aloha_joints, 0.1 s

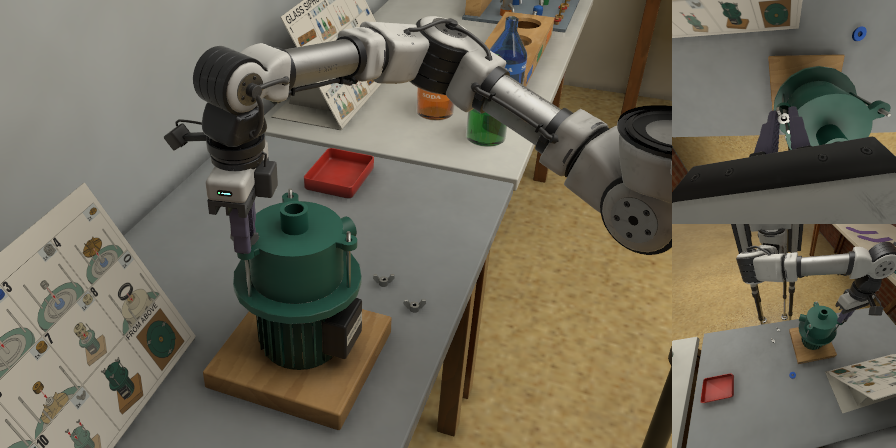R joints 24 107 -80 91 -74 100 58, 722 210 268, 1 -1 -100, 21 -98 1, 15. Torso joints 592. Base. Camera 296 899 845, 33 -75 -57, -92 -39 -1
[0.419, 1.863, -1.393, 1.590, -1.285, 1.741, 1.005, 0.13, 0.592, 0.000, 0.000, 0.000]

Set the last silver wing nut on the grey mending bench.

[0.418, 1.864, -1.393, 1.588, -1.285, 1.742, 1.004, 0.00, 0.592, 0.000, 0.000, 0.000]
